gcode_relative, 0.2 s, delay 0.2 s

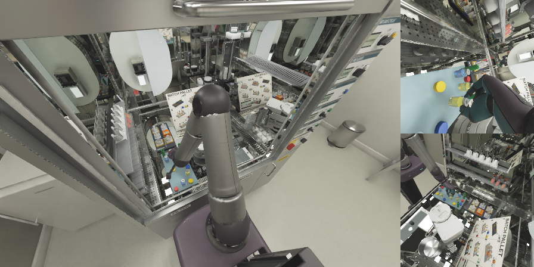R 503 45 63, 22 -38 -90, 86 50 0, 7, tips 15 31 124, 15 61 125, 7 44 70, -9 40 62, -21 39 55. Base. Camera 16 120 784, 63 -29 -72, -42 -91 0

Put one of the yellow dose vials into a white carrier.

G91 G1 X7.3 Y0.8 Z40.7 A-0.1 B0.1 C1.8 S0.0
M100 (middle) 0.0 0.1 -1.4
M100 (ring) 0.1 -0.1 -1.4
M100 (little) -0.3 0.6 -1.0
